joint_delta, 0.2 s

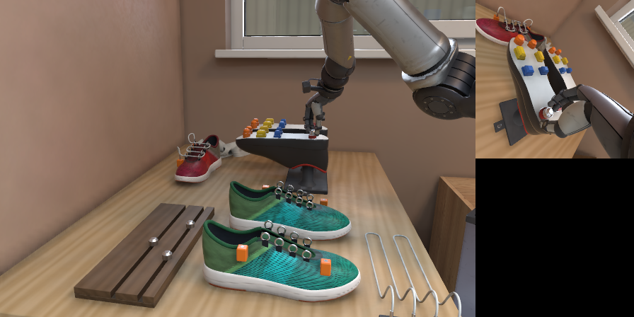R joints 135 19 -102 137 102 -32 -64, 0 -506 172, 1 1 -100, -48 -88 -2, 25, tips 13 21 104, 20 58 105, 6 58 105, -8 34 55. Torso joints 743. Base. Camera 855 111 382, -66 -70 -27, -73 68 0

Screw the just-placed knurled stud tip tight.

R551587406481544259106501t500500500i500500500m500500500r500500500 B500500500
